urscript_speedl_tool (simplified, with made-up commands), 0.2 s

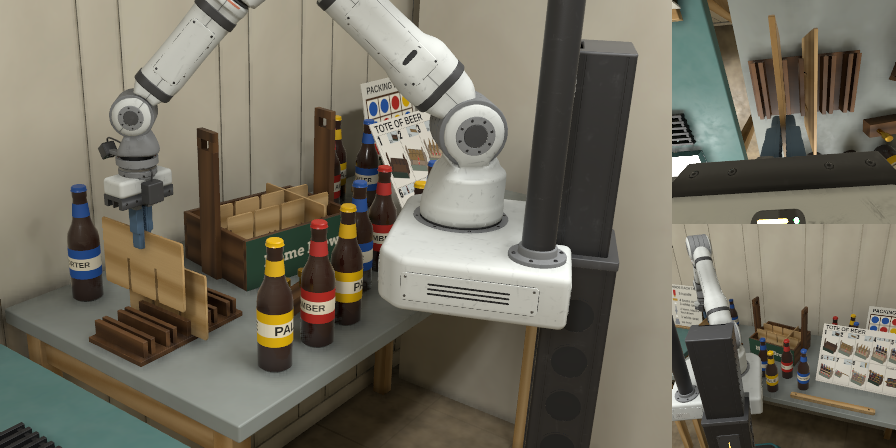R -321 541 1334, 0 100 0, 61 0 80, 4. Base. Camera 733, 1 35 94, 100 -2 0

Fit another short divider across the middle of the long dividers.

speedl(in_tool([-0.030, 0.045, -0.183, 0.00, 0.00, 0.02]), a=5)
rq_move(254)
set_base([0.000, 0.000, 0.00])
